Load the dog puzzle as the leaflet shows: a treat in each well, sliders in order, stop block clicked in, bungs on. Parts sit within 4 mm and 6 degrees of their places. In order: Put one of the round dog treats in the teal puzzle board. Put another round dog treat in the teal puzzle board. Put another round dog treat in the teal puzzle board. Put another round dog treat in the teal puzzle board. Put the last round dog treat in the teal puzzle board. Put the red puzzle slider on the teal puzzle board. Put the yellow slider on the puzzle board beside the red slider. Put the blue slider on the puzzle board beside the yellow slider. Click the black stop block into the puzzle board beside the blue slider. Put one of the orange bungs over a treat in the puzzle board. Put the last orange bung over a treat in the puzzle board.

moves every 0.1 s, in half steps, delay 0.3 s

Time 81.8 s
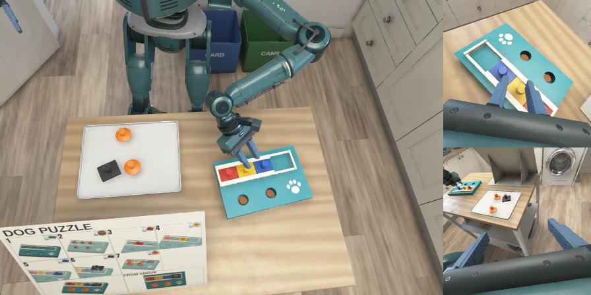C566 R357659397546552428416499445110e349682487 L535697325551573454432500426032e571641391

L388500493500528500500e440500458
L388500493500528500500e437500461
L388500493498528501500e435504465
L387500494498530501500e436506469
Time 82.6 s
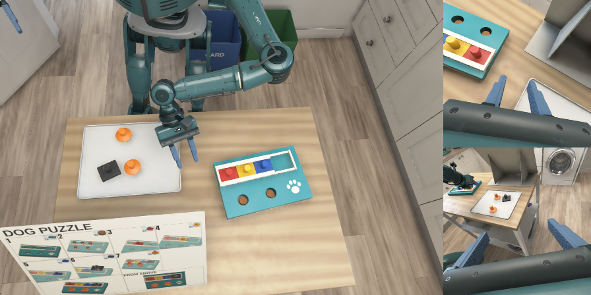C566 R357659396546552428416499445110e348682487 L487697323528572436408500460040e546644374

L388498496498528501500
L387500497500528500500
L387502497500528500500
L389502497498528501500
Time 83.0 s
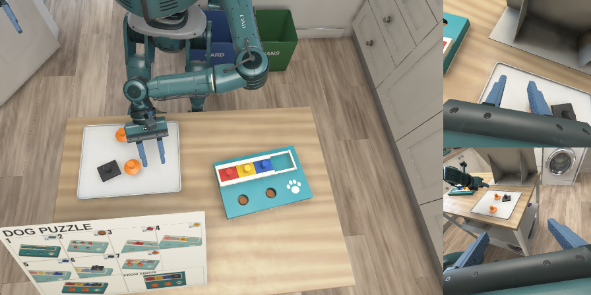C566 R357659397546552428416499445110e348683486 L462697322514571431402500480040e530644369

L399510497498526501500e434504502
L412518497498522501500e441504504
L442526498498516501500
L469530500
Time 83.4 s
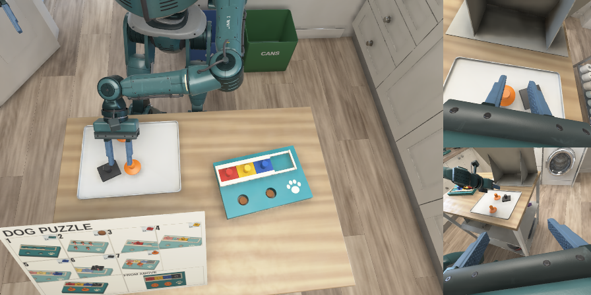C566 R357659396546552428416499445110e348683486 L438697321500571429400500500040e514645368

L489520499500504500500
hold
hold
hold
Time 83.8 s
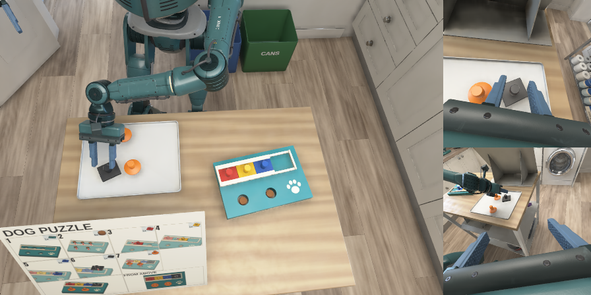C566 R357659397546552428416499445110e348683486 L428702321493570429400500509040e504648369

hold
L500524500
L500546500
L500546500
L500530500500500500460
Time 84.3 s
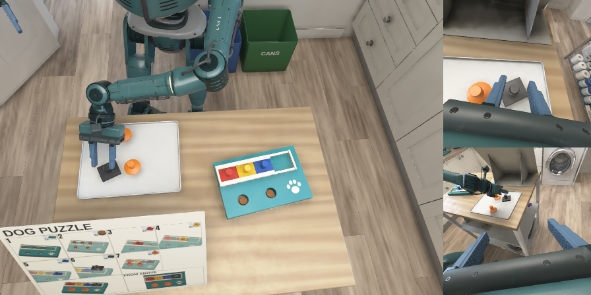C566 R357659397546552428416499445110e348683486 L427703321493570429401500510040e504648369

L500516500
L500508500
hold
hold
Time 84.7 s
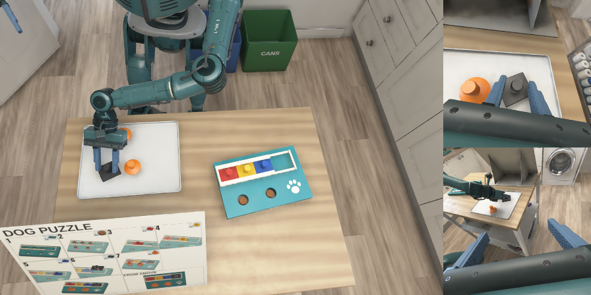C566 R357659397546552428416499445110e348683486 L427712321493570429401500510036e503653370

hold
L500496500
L500468500
L506434501
L525412503
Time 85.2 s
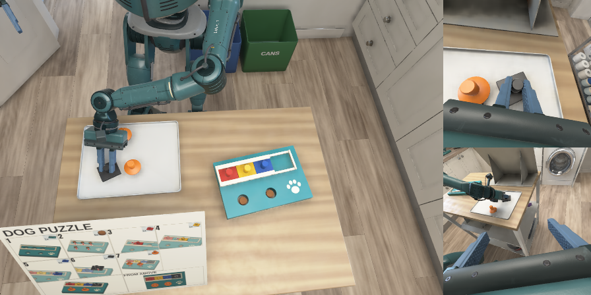C566 R357659397546552428416499445110e348683486 L427712321493570429401500510020e503653370

L549412504500502500500
L576438505500504500500
L599464504500504500500e607468501
L610488506500506500500e615480512
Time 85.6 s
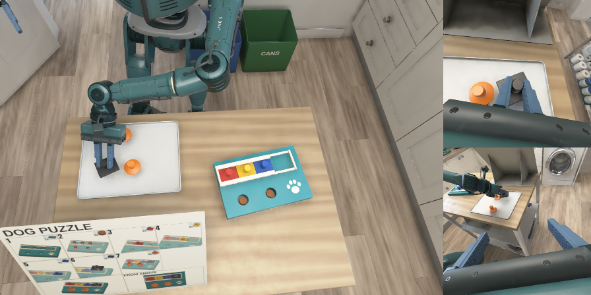C566 R357659396546552428416499445110e348683486 L428703321493570429401500510020e507647368

L614496507500506500500e619486522
L613502509500506500500e613490531
L612502507
L613502506500504500500
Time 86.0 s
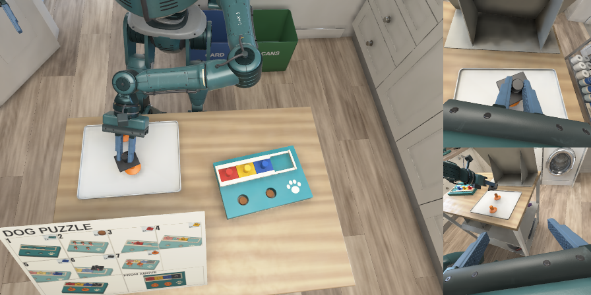C566 R357659396546552428416499445110e348682486 L449691322490570429401500514020e528640368

L612500507500506500500
L613500509500506497500e600488568
L613500509500506497500e593484576
L612500507500506500500
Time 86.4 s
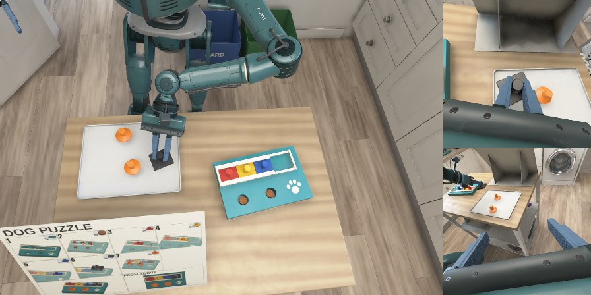C566 R357659396546552428416499445110e348683486 L470691323487570430401499517020e553639377

L610500506500506500500
L612502507500506500500
L612500507500504500500
L612500507500504500500
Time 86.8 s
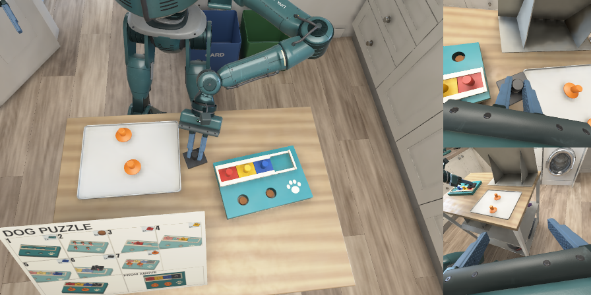C566 R357659397546552428416499445110e348683486 L497691325484570430403500522020e573637393

L612500507500506500500
L612500507500506500500
L612500507500504500500
L609502507499504498500
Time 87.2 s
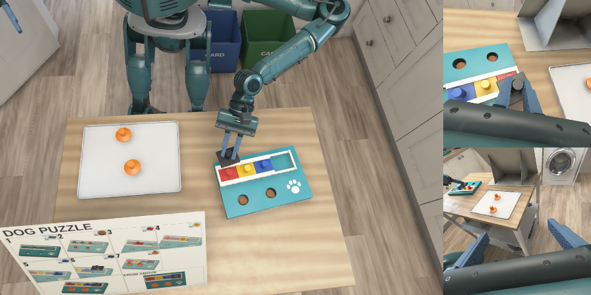C566 R357659397546552428416499445110e348683486 L518691327482570431403500526020e586637414

L606508507499506498500
L593524507
L576538505502504499500
L548546502
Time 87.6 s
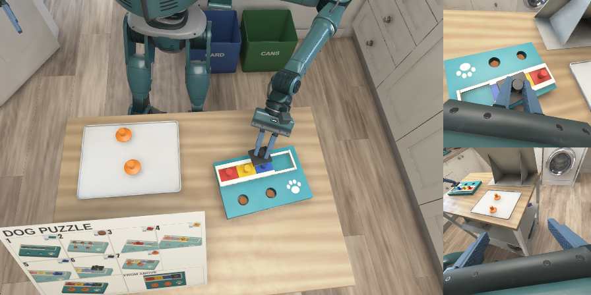C566 R357659397546552428416499445110e348683486 L545692328478570432405500530020e592637430

L523540499
L506524501
L501508502
hold
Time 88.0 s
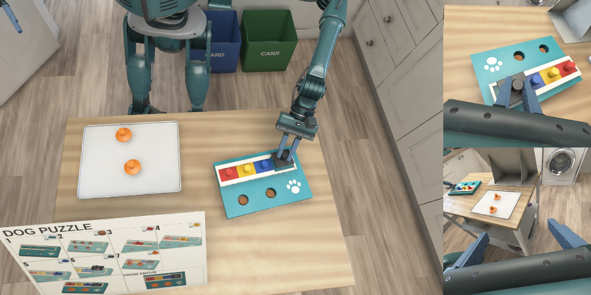C566 R357659397546552428416499445110e348683486 L562698329477570433405500533020e592637435

hold
L500502500504502502500
L500504500511504504500
L500506500514504504500
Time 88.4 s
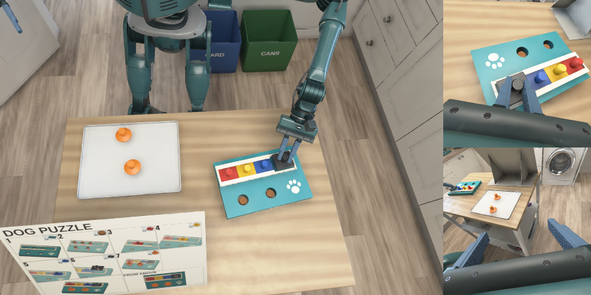C566 R357659397546552428416499445110e348683486 L563702329477570433406500533020e592637435

L500506500513502503500
L499508498511500504500
L500508497510500502500
L501508494
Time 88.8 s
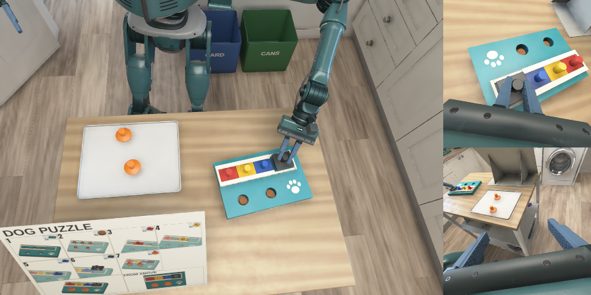C566 R357659396546552428416499445110e348683486 L563703329474574438406496535020e592637433

L502504493
L502504496492500499500
L501506502483500495500
L501510504482500494500
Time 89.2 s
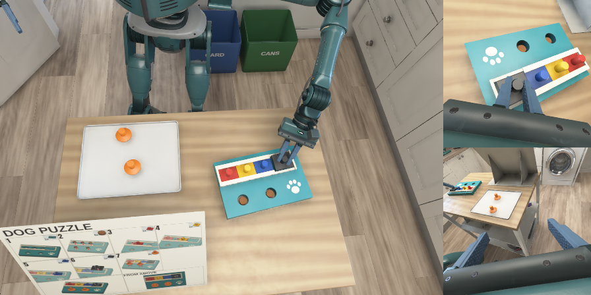C566 R357659396546552428416499445110e348683486 L563704329473578443406492534020e591638430

L498510504483500495500
hold
L500502503
hold
